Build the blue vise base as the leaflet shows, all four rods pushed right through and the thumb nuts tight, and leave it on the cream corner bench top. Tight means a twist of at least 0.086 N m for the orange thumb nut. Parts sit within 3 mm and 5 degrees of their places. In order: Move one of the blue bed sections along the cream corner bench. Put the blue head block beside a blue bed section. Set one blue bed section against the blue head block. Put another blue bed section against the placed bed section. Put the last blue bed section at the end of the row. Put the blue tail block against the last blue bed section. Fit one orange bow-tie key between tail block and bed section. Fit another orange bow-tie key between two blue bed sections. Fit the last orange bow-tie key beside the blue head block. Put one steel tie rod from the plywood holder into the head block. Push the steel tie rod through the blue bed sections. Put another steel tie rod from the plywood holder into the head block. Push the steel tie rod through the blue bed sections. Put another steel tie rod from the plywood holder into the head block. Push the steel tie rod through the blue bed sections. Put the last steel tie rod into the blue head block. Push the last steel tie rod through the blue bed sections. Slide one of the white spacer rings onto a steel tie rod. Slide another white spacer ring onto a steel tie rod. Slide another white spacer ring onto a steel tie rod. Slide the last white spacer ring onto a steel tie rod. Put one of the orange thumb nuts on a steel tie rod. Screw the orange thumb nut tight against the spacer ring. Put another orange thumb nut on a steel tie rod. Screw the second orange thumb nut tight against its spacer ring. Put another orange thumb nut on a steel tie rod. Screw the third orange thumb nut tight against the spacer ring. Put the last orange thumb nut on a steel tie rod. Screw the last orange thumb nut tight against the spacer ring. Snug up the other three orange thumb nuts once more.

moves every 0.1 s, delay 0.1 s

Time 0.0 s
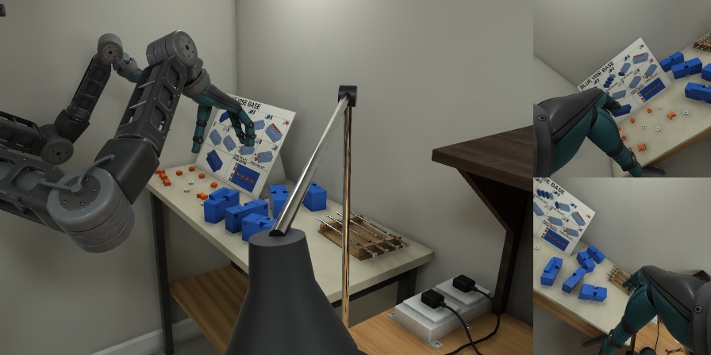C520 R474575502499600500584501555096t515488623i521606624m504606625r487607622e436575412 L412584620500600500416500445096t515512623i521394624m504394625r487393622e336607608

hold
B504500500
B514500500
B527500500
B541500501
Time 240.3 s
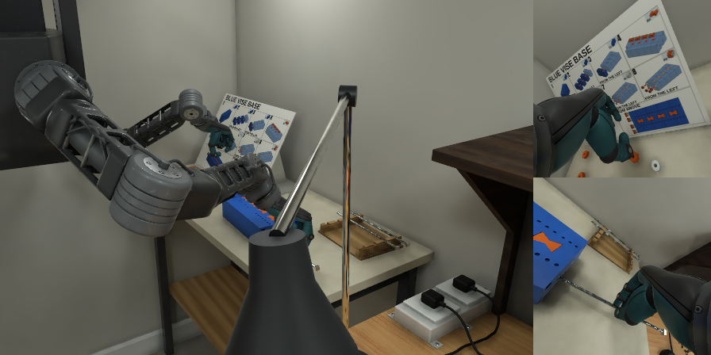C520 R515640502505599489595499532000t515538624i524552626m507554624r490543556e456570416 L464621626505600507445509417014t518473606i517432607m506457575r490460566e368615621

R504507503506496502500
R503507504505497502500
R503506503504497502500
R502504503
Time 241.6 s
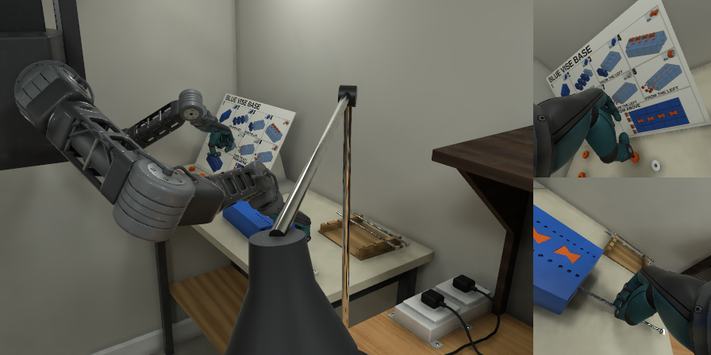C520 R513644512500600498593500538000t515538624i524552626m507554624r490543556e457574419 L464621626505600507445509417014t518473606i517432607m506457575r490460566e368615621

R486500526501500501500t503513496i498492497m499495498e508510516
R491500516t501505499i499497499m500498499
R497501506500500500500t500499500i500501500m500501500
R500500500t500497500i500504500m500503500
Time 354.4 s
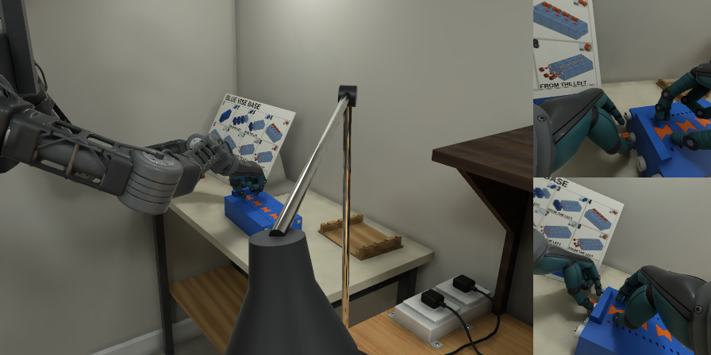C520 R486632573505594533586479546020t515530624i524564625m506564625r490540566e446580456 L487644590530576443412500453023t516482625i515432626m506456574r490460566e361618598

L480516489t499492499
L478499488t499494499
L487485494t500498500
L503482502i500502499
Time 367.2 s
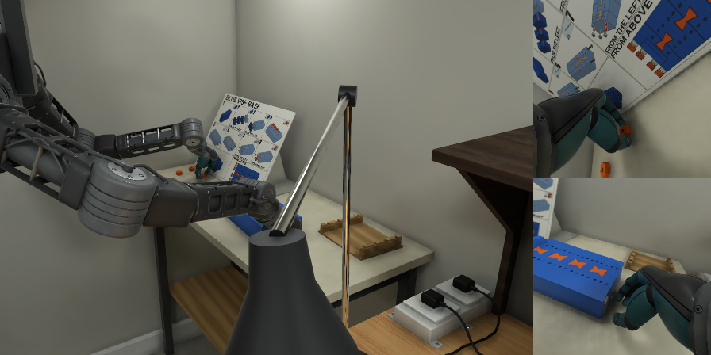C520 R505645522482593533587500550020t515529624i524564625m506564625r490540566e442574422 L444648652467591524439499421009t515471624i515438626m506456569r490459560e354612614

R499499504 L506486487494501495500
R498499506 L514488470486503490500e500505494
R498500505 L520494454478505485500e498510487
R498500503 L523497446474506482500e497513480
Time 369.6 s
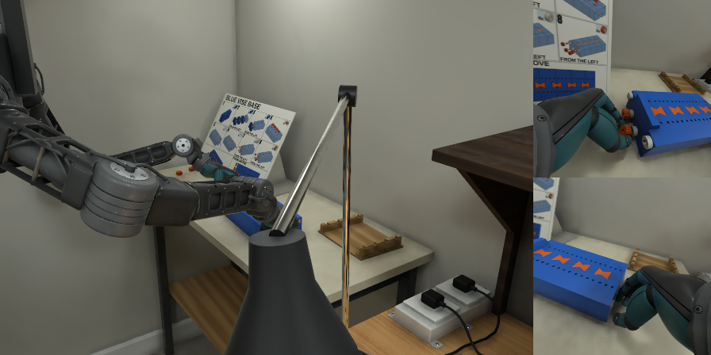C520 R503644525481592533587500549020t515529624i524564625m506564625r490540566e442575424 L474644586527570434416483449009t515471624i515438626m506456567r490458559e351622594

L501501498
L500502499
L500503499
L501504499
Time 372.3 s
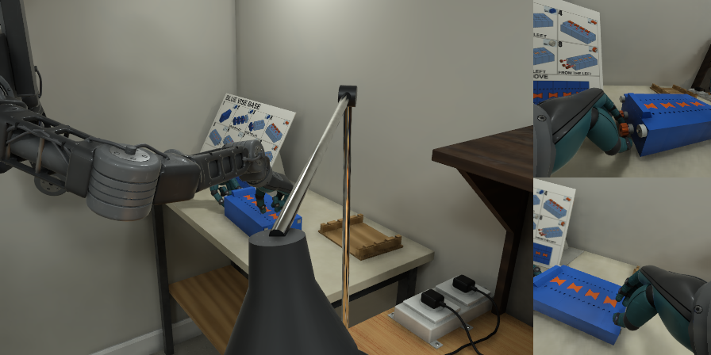C520 R500625535486594533587496549020t515529624i524564625m506564625r490540566e445568425 L475645583543572445414513451016t515475624i516434625m507455566r490458558e343625591

R477500564500500491500e507512548 L501499500499501510500i499499500r500501505
R477502562500501491500e504513550 Lm500500502
R478510554500501492500e499516547 L499501500
R483517543499500494500e495516540 Lm500500502
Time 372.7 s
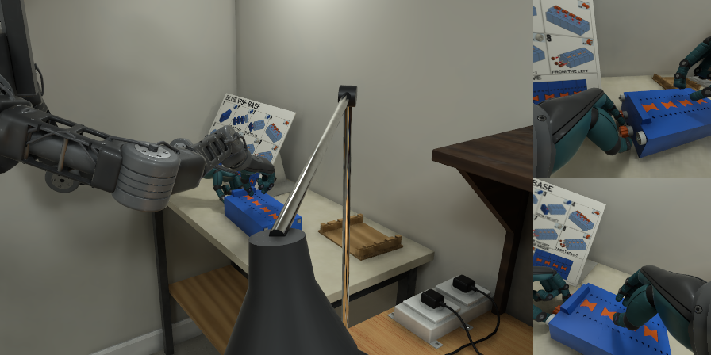C520 R491624562499595532586484549020t515529624i524564625m506564625r490540566e448573445 L475644583531577444412500452016t515475624i515433625m507455570r490460565e349623592

R491519524e495513525
R497517508500500498500e496509510 Lm499500502
R500511499
Lm500501501
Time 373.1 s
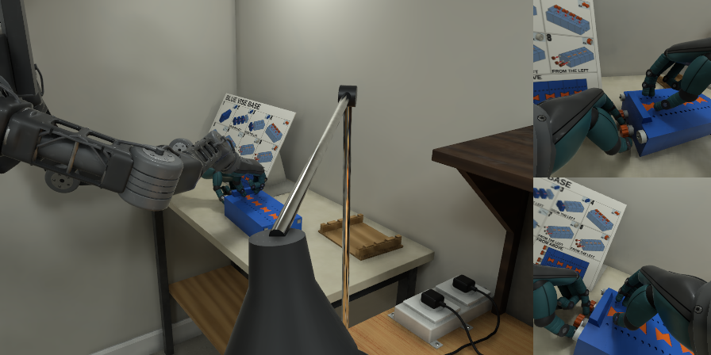C520 R486632574505595532585479549020t515530624i524564625m506564625r490540566e446579456 L475644583531577444412500452016t515475624i515432625m506456573r490460565e349623592

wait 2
R500504499t500499501
R500507499
R500510499t499498501 Li500499500
R500512499
Rt499497501
Rt499496501 Li500498500
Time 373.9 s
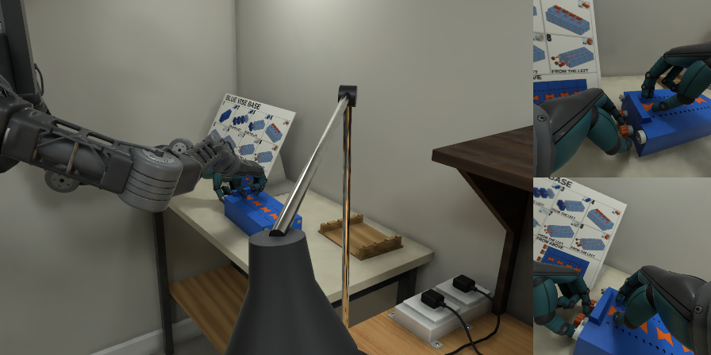C520 R486632574505595532585479549018t516531624i524564625m506564625r490540566e446579456 L475644583531577444412500452015t515475624i515433625m507457573r490460565e349623592

hold
Rt498495501
Rt498495502
R499513499t498494502 L503498501t500498500i500501500m500500501r500500501
L507494503500500501500t501492499i501507499m500500499r500500499
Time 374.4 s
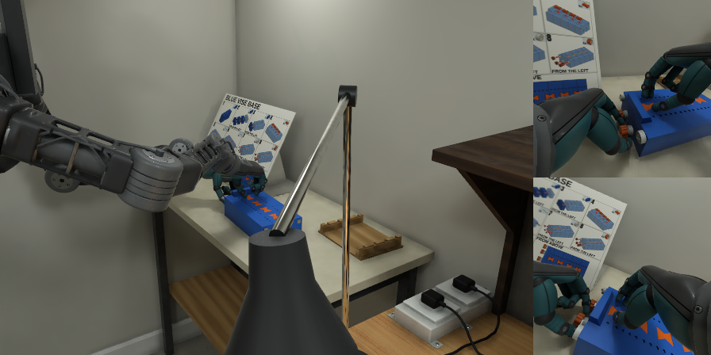C520 R486632574505595532585479549018t516531624i524564625m506564625r490540566e446579456 L475644583531577444412500452015t515475624i515433625m507457573r490460565e349623592

L508498504t501485496i502513496m500500497r500500497
Rt498492502 L505512504t502482495i502515495
L496518499t500502501i499493502m500500502r500500502
R498513497t497487502 L483515492t499503501i498489503m500500502
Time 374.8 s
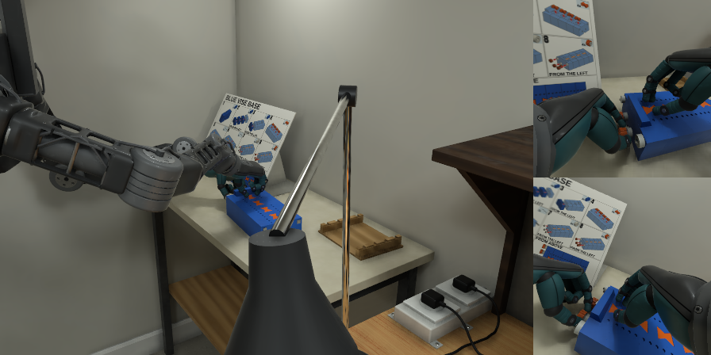C520 R487632574505595532585479549014t516535624i524564625m506564625r490540566e446579457 L478644585531577444412500452007t516471623i517442622m507457571r490460563e352623593

R497514497t497487502 L480506489t497501500i499495502m500500503r500500502
Rt497486502 L488487493t499501500i499499500r500500501
R498514498 L502480500i501506499
Rt496485502 L513486507i501509499
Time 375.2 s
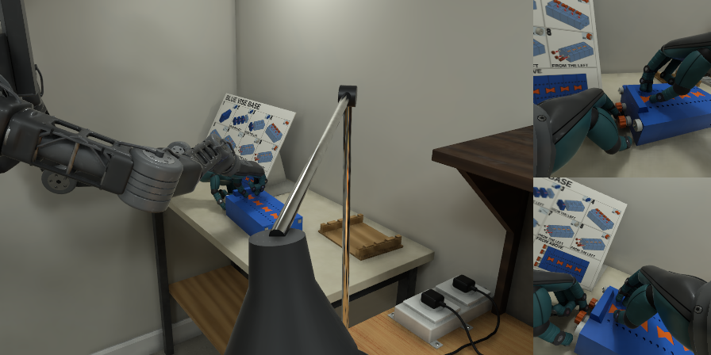C520 R487632574505594532585479549016t516534623i524564625m506564625r490540566e446579457 L473645582531577444413499451017t515473624i514426626m507457574r490460566e347624591

Rt496485502 L514503508i501508499
L508517505i500502500
Rt496484503 L495520498i500498500e493499509
L483516492t500495500i499492502e482502510
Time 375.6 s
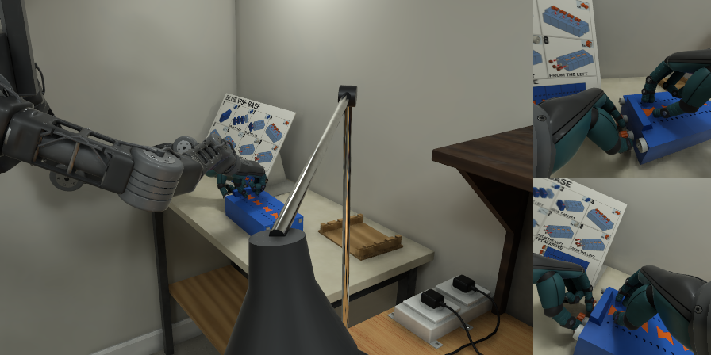C520 R487632574505594532585479549018t516532623i524564625m506564625r490540566e446579457 L478643585531577444412500452014t515477625i516441624m507457574r490460566e352622593

Rt496483503 L479508489t500494500i498490502e482503504
L485494491t500498500i498492502
L501483499i499500500
Rt495482502 L513488507i500507499
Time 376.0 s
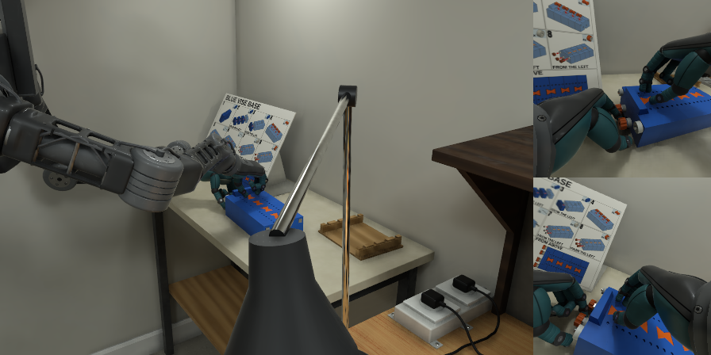C520 R487632574505594532585479549018t516532624i524564625m506564625r490540566e446579457 L473645582531577444413500451017t515472625i514424627m507457574r490460566e346623595

R497516496 L514503508i500506499
Rt495482502 L507517505i501504499
Rt495482502 L495521498t499500500
Rt495481502 L483518491i499493501
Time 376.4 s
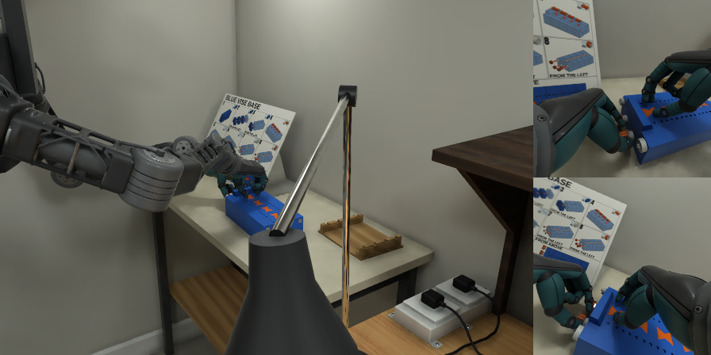C520 R487632575505594533585479549018t515531624i524564625m506564625r490540566e446579457 L478643585531576444412500452014t516476625i516439624m507457574r490460566e351621597

L480507489i498490502
L486493491i498492501
L500483500i499500500
L512489507i500506500
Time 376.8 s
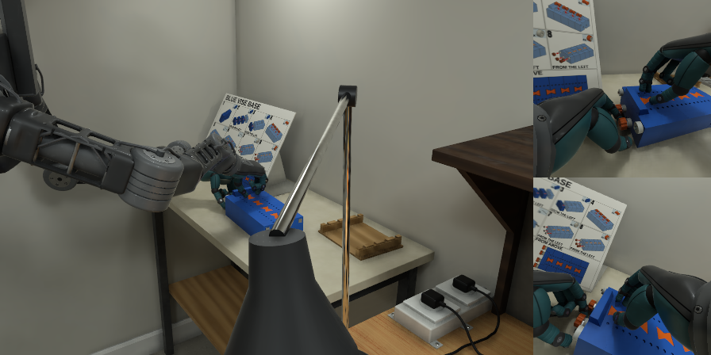C520 R487632575505594533585479549019t515531624i524564625m506564625r490540566e446579457 L473645582531577444413500451017t515473625i514425626m507457574r490460566e346623595

Rt495481502 L514504508i500505500
L508517504i501504500
L495520497i500498500
L482518490i499493501
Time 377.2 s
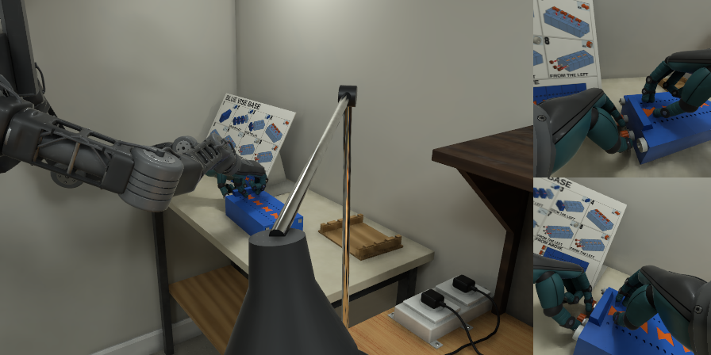C520 R487632575505594533585479549019t515531624i524564625m506564625r490540566e446579457 L478643585531576444412500452014t515477625i516440624m507457574r490460566e351621596

L480507489t500495499i498490502
L487491492t500499499i498493501
L501482500
L513488506t500501500i501506499
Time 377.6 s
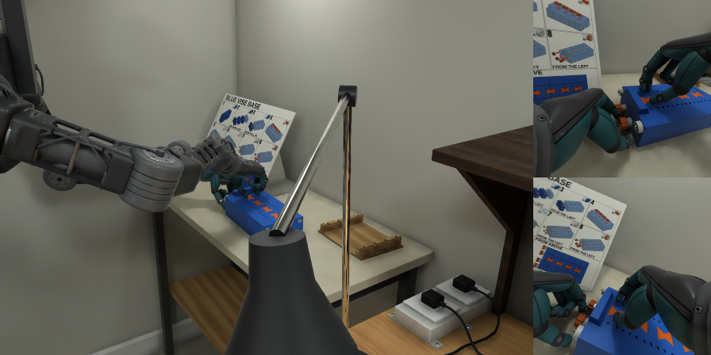C520 R487632575505594533585479549019t515531624i524564625m506564625r490540566e446579457 L473645582531577444413500452017t515472624i514425627m507457574r490460566e346623595

L514504508i501506499
Rt495480503 L507517504
L495520498
L482518491i499493502
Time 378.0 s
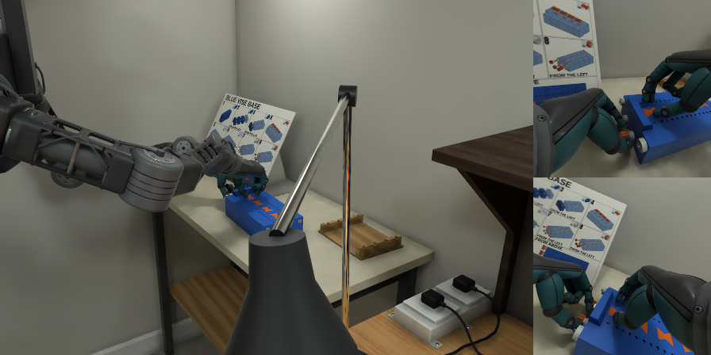C520 R487632575505594533585479549019t515531624i524564625m506564625r490540566e446579457 L478643585531576444412500452014t515477625i516439624m507457574r490460566e351621596

L479507489t500495500i498490503
L486493491t500498500i498492502
Rt495481501 L501483499i499500500
L513489507i501506499
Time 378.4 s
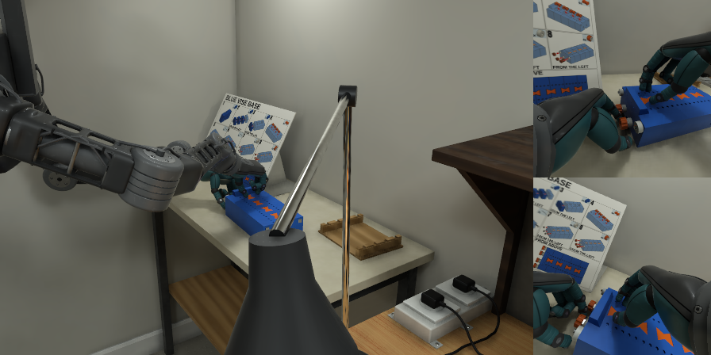C520 R487632575505594533585479549019t515531625i524564625m506564625r490540566e446579457 L473645582531577444413500451017t515473625i514425627m507457574r490460566e346623595

R496516496 L513503508t500501500i501506499
L506517504
L495520498
R496516495t495480501 L483517491t499496499
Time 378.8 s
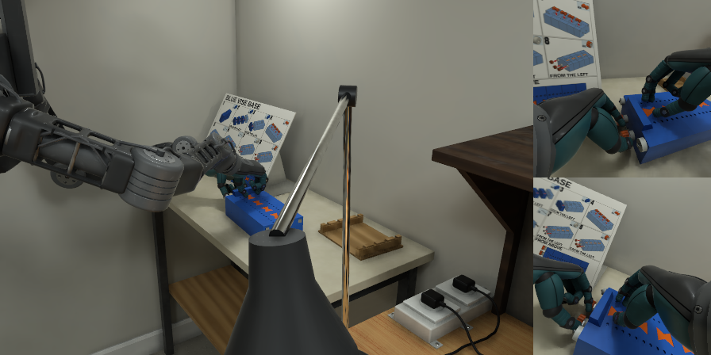C520 R487632575505594533585479549019t515531624i524564625m506564625r490540566e446579457 L478643585531577444412500452014t516476625i516439624m507457574r490460566e351622596

L480507489i498490501
L486493491i498493501
L500483500
L513488507t500501500i501506499
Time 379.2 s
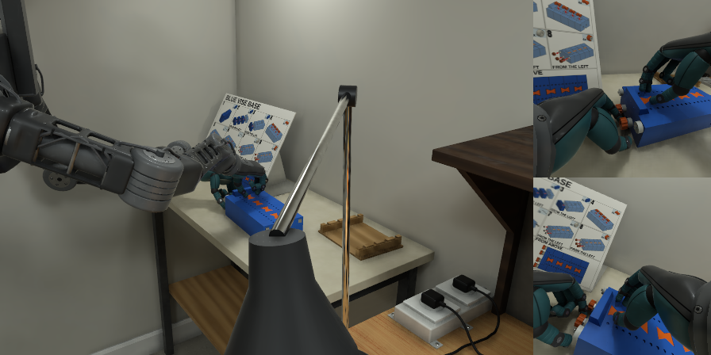C520 R487632575505594533585479549019t515530623i524564625m506564625r490540566e446579457 L473645582531577444413500452017t515473624i514426626m507457574r490460566e346623595

L514503508i501505499
R497516496 L507518504i501503499
L494522497
Rt495482502 L481521489t498496500i498492502
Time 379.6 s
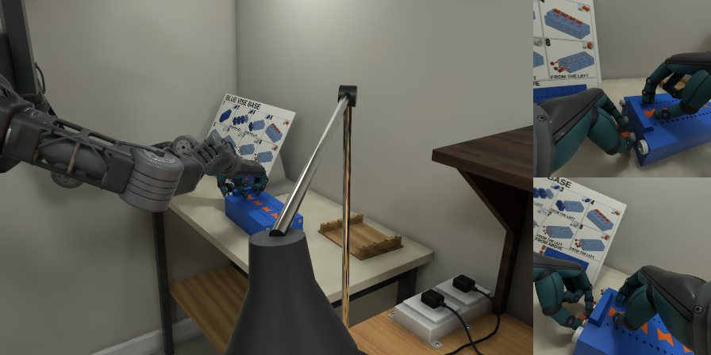C520 R487632575505594533585479549021t515529623i524564625m506564625r490540566e446579457 L478643585532576444412501452015t517478625i517441623m507457574r490460566e350622596

Rt495483502 L480508488t498494500i497490503
L488493492t500498500i498492502
Rt495483502 L501483500
L512489506i500505500
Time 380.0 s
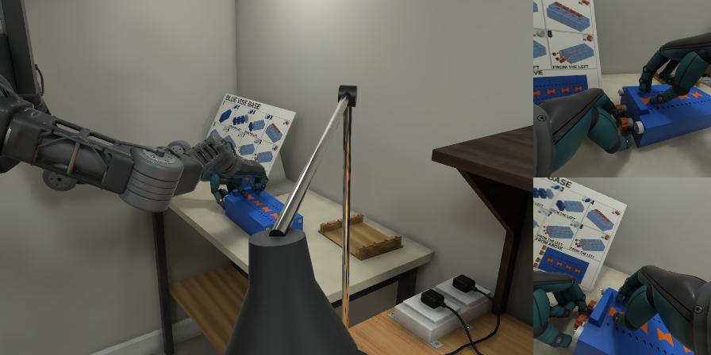C520 R487632575505594533585479549020t515529623i524564625m506564625r490540566e446579457 L473643582531577444413500452016t515473624i514426626m507457574r490460566e347623595

L513504508i500505499
Rt495483503 L507517504i501504499
Rt495484503 L495522497
L483519490i499493502
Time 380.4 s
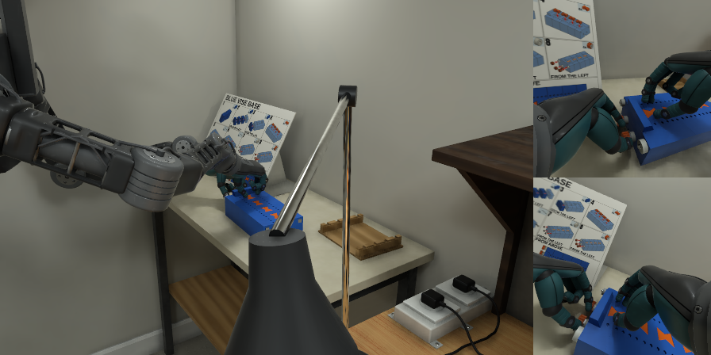C520 R487632575505594533585479549020t515530624i524564625m506564625r490540566e446579457 L478643585531577444412500452014t516477625i516439624m507457574r490460566e351622596

R496517495 L481506489t499496499i498490502
Rt496484501 L487492492i498493501
L500483500t499500500
R497516496 L512488507i501506499
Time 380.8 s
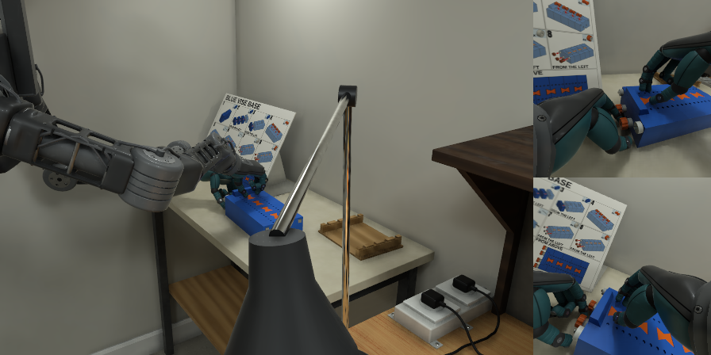C520 R487632575505594532585479549019t515531624i524564625m506564625r490540566e446579457 L473643582531577444413500452017t515472624i514425626m507457574r490460566e347623595

L514503508i501506499
L508518504
Rt496483502 L495522497
L481521489
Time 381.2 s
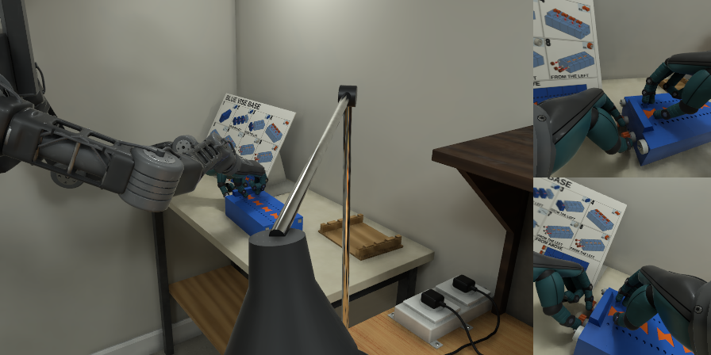C520 R487632575505594532585479549019t515530624i524564625m506564625r490540566e446579457 L478642585532576444412501452014t515477625i516439624m507457574r490460566e351622596

R496516495 L480507488t500495500i498490503
L488491492t500498500i498493502
R497516496 L499485499
L506495503i501506499
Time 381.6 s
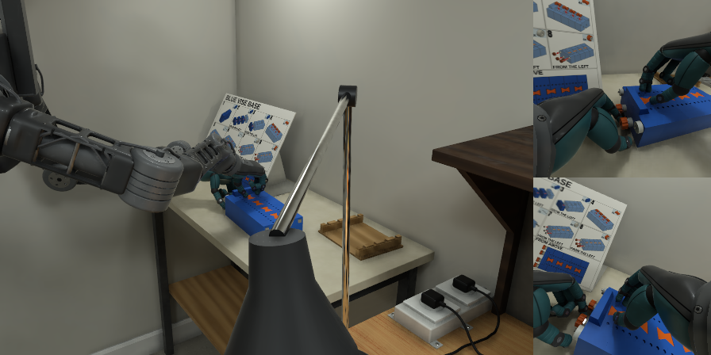C520 R487632575505594533585479549019t515531624i524564625m506564625r490540566e446579457 L473645582531577444413500451017t515473625i513425627m507457574r490460566e346623595

L505505503t500501500i501507499
L502505502
hold
hold
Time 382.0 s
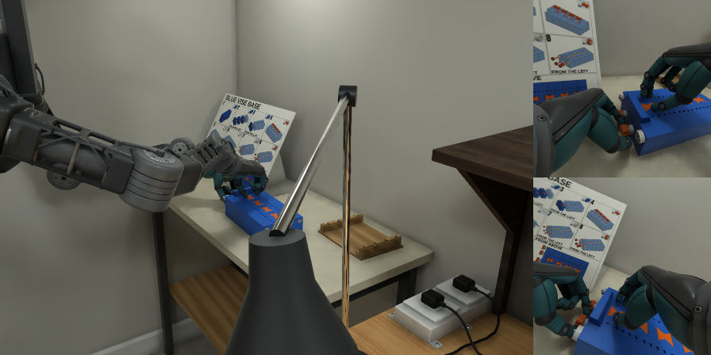C520 R487632575505594533585479549019t515530624i524564625m506564625r490540566e446579457 L475644584531577444412500452014t515473624i515433626m507457574r490460566e349622595

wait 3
L496502498
hold
L496502499
hold
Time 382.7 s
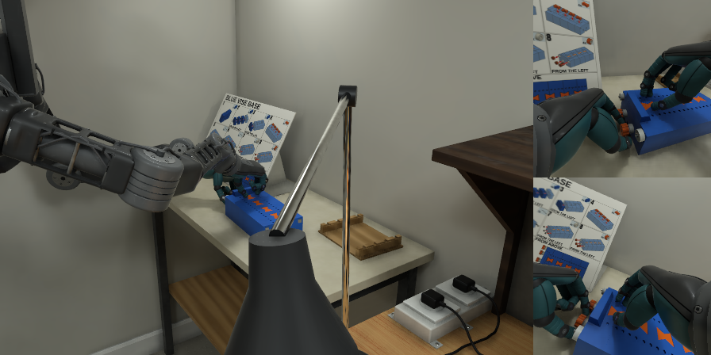C520 R487632575505594533585479549019t515530624i524564625m506564625r490540566e446579457 L475644584531577444412500452014t515473624i515433626m507457574r490460566e348623595

Li500501499
Rt495483503 L498501499
L503498501
L508494504
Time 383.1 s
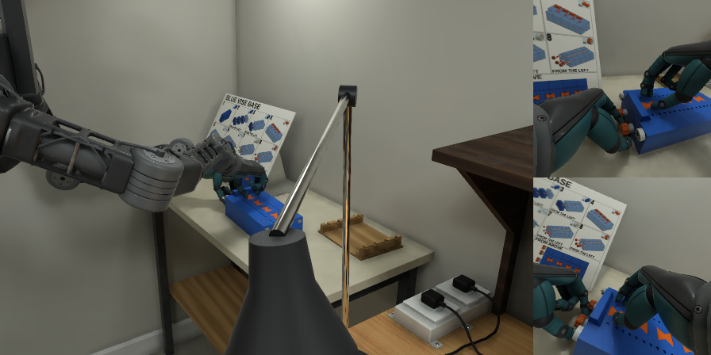C520 R487632575505594533585479549019t515530624i524564625m506564625r490540566e446579457 L475644584531577444412500452014t515473624i515433625m507457574r490460566e349622595

Rt495482502 L508501504
L503515502
L493519496t500497499
Rt496482501 L481516490t500493499i499491503
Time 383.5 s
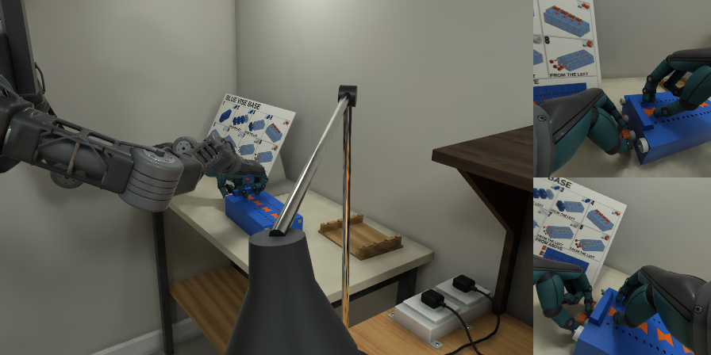C520 R487632575505594533585479549019t515531625i524564625m506564625r490540566e446579457 L478643585531576444412500452015t515479625i516441623m507457574r490460566e351622596

L481505489t500494499i498488503
L490489492t500498500i499493501
R497516496 L504483501t500501500
L515490508i501505499
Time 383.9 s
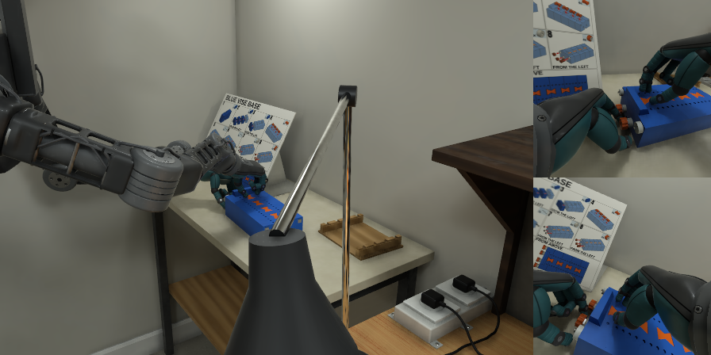C520 R487632575505594532585479549019t515531624i524564625m506564625r490540566e446579457 L473644582531577444413500451016t515472624i514425626m507457574r490460566e346623595

Rt495482502 L513507508i500505499
L505519503i500503500
L492522496
L479521489t498495500i498492503
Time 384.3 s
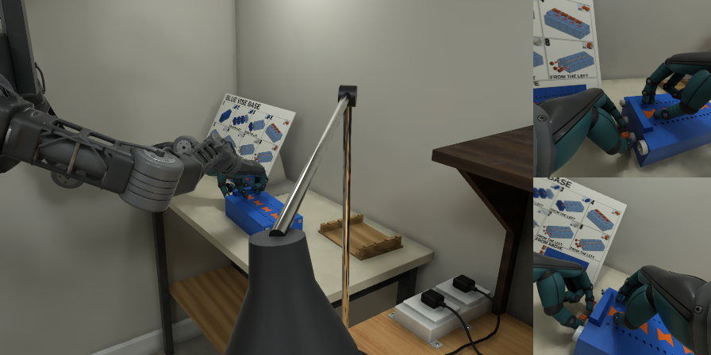C520 R487632575505594533585479549019t515530624i524564625m506564625r490540566e446579457 L478642585532576444412501452014t516478625i516440623m507457574r490460566e351622596

L481505489500500501500t498495500i498489503
L490488493t499498500i498494501
Rt496482502 L504483502
L514491508t501501500i501505499
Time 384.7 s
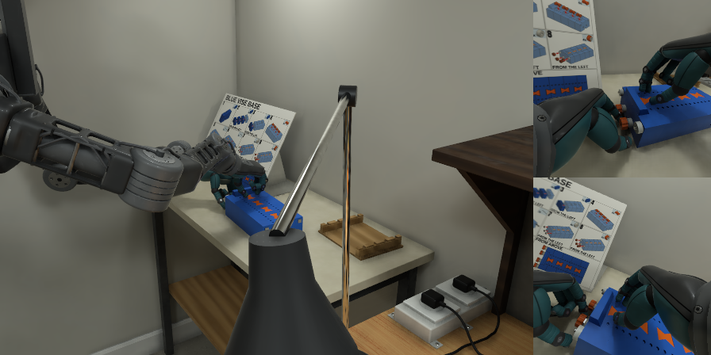C520 R487632575505594533585479549019t515530624i524564625m506564625r490540566e446579457 L473644582531577444412500452017t515473625i514425627m507457574r490460566e346623595

Rt496482502 L513507508i501505499
L505519503t500501500
L493520496
L481516490t499494499i498491501
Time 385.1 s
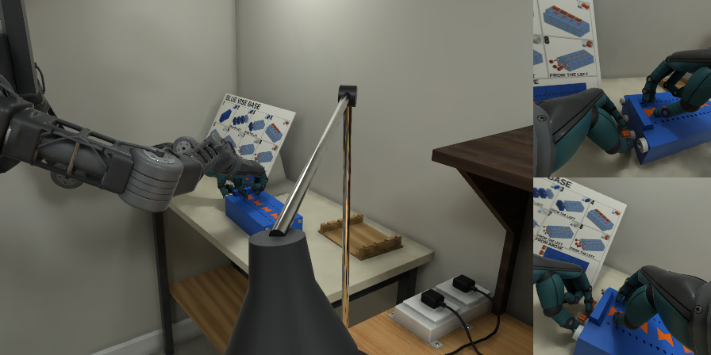C520 R487632575505594533585479549019t515531624i524564625m506564625r490540566e446579457 L478643585531576443412501452015t516478625i516440624m507457574r490460566e351622596

L481504489i498489502
L490489493t500498500i498493501
L504484501t501500500
L514491508t500501500i501505499
